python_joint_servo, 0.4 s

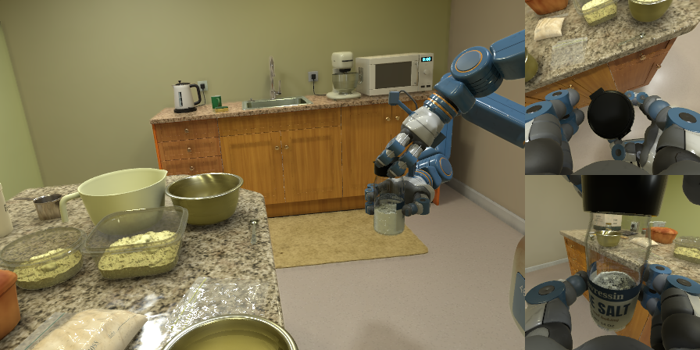R joints 35 49 53 126 -42 -32 62, 506 56 1010, 58 82 -5, 82 -58 0, 53, tips 0 -36 115, 15 39 117, -16 39 117. L joints -56 14 -29 110 -55 37 143, 513 58 1110, 70 3 -71, -9 -99 -13, 75, tips 0 49 116, 15 -49 118, -15 -48 118. Torso joints 89. Camera 651 841 1338, 14 -94 -30, -99 -12 -8
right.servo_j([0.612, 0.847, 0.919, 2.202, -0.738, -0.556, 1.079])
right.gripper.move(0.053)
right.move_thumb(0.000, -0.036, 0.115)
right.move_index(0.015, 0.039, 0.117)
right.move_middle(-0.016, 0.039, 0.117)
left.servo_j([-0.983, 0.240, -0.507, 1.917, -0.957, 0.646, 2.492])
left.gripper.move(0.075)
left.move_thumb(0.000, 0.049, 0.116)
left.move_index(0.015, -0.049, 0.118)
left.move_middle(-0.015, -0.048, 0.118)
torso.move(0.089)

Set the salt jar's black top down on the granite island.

right.gripper.move(0.038)
right.move_thumb(0.000, -0.014, 0.106)
right.move_index(0.015, 0.018, 0.111)
right.move_middle(-0.015, 0.018, 0.111)
left.servo_j([-0.982, 0.239, -0.508, 1.921, -0.960, 0.643, 2.495])
left.gripper.move(0.049)
left.move_thumb(0.000, 0.037, 0.116)
left.move_index(0.015, -0.035, 0.118)
left.move_middle(-0.015, -0.035, 0.118)
